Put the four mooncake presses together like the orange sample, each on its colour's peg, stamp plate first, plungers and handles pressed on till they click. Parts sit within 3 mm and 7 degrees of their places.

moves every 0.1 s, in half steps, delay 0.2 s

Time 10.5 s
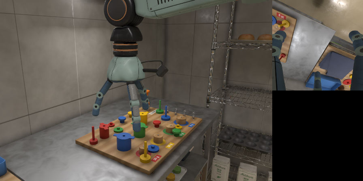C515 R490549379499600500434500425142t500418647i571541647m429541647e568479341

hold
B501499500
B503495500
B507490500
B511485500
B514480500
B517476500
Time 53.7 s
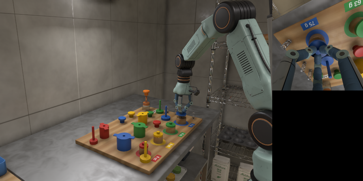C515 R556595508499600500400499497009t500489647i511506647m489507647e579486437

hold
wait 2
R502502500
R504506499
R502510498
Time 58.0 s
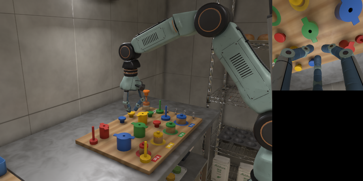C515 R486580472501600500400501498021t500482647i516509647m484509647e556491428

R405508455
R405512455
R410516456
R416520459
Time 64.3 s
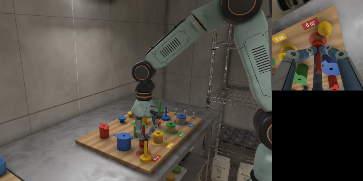C515 R504594434500600500400500498005t500490646i509506646m491505646e571479413

hold
hold
R500506500
R500512500
R500516500
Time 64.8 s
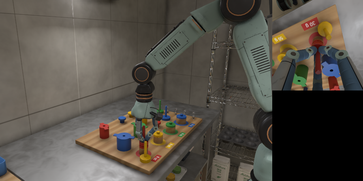C515 R504595434500600500400500498005t500490646i509505646m491505646e571480414

R502524500
R502530500
R500534500
R500536500
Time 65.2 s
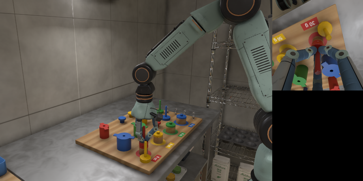C515 R504596434499600500400499498005t500490646i509505646m491505646e570480414

R500534500
R500526500
R500516500
R500506500
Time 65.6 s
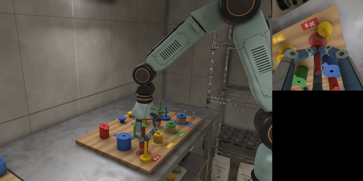C515 R504596434499600500400499498005t500490645i510505645m491505645e570480414

R500498500
R500496500
hold
hold
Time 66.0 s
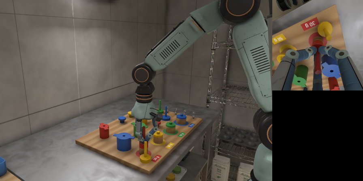C515 R504595434500600500400500498005t500490646i510505646m491505646e570480414

hold
Rt500504498i494497497m505497497
Rt500500499i499500500m501500500
Rt500498500i502501500m498501500
Rt500496500i504502500m497502500
Rt500494500i505503499m494504499
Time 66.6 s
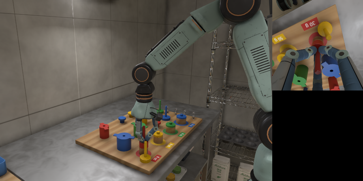C515 R504595434500600500400500498007t500489646i510506646m490505647e571480414

Rt500494500i505503500m494503500
Rm496502500
hold
hold
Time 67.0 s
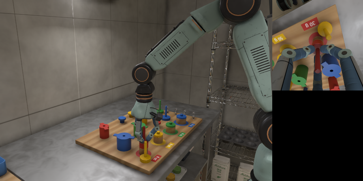C515 R504595434500600500400500498018t500483646i514508646m486508646e571480414

hold
R500494500
R500484500
R500464500
R500440500
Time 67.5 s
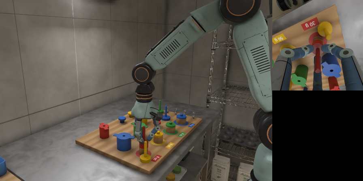C515 R504595434500600500400500498021t500481646i516509646m484509646e571480414

R500428498500498500500
R501430494500494500500
R501450484500486500500
R501480469500476500500
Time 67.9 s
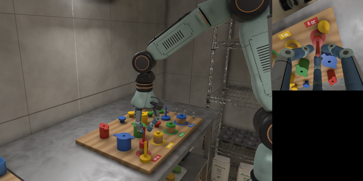C515 R504583434500600500400500497021t500481646i516509646m484509646e577477411

R502508463500468498500
R502520465500466498500
R501528471500468500500
R502534477498468500500
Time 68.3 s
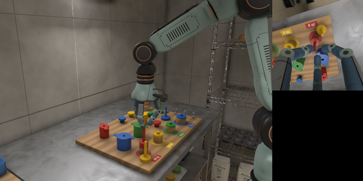C515 R504578428500600500402500481021t500481646i516509646m484509646e580476410

R502534486498470500500
R501532492500476500500
R499522496500486500500
hold
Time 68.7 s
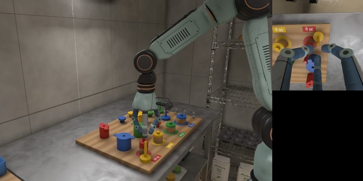C515 R505584423500600500409500458021t500481646i516509646m484509646e578476410

hold
hold
R500512500
R500528500
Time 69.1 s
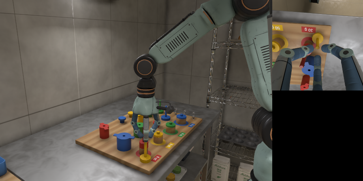C515 R505587423500600500412500453021t500481646i516509646m484509646e577477410

R500544500
R500556500
R500556500
R500550500
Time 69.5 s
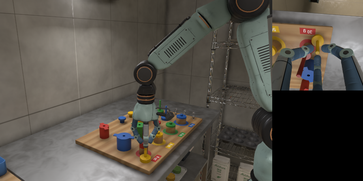C515 R505594423500600500412500453021t500481646i516509646m484509646e574478411

R502536500
R500522500
R500510500
hold
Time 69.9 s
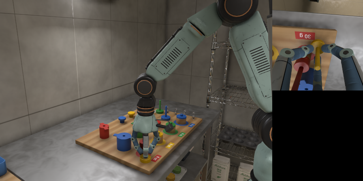C515 R505604423500600500412500453021t500481646i516509646m484509646e567481412

hold
Rt500504500i496498500m504498500
hold
hold
Rt500504500i496498500m504498500
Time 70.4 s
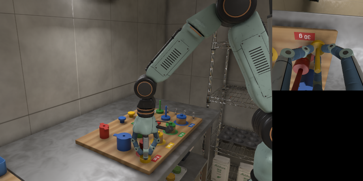C515 R505605423500600500412500453016t500484646i514508646m486508646e567481412

Ri496498500m504498500
Rt500504500m504498500
Rt500504500i496498500m504498500
Rt500499500i499500499m501499499
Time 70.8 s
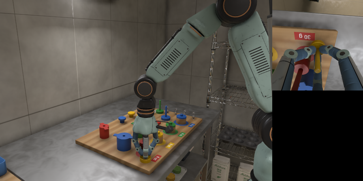C515 R505605423500600500412500453009t500487646i511506646m489506647e567481412

Rt500502498i495497497m505497497
Rt500506496i491495494m509495494
R500498500t500509496i489494494m511494494
R500488500
R500474500t500507497
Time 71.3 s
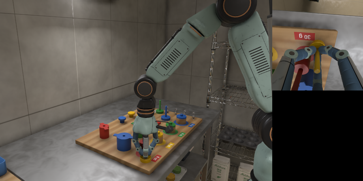C515 R505604423500600500412500453006t500488646i509505646m491505646e567481412

R500450500
R500430500
R500412500
R500404502
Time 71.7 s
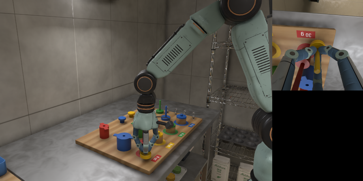C515 R505599423500600500412500453006t500489646i509505646m491505646e571479412

R506408513
R513420530500502500500
R525446555
R535474575500504500500
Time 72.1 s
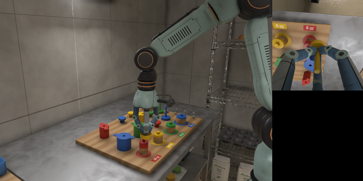C515 R505579424500600500412500453006t500489646i509505646m491505646e581476409

R538502585
R538522587502504498500
R536542581
R534554573500502500500
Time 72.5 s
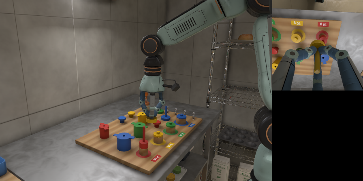C515 R513573441499600499411499455005t500489646i509505646m491505646e586475409

R528562558500502500500
R519564542502504500500
R510554523
R504536510
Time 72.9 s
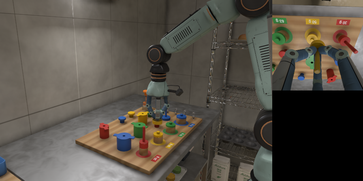C515 R519582455500600499410499456005t500489646i509505646m491505646e581476412

R502516500i491494495
hold
hold
hold
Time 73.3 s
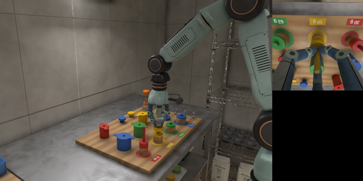C515 R520591458500600500409500458006t500489646i509505646m491505646e578478416

R498500500
R498504502
R498506502
R500508500
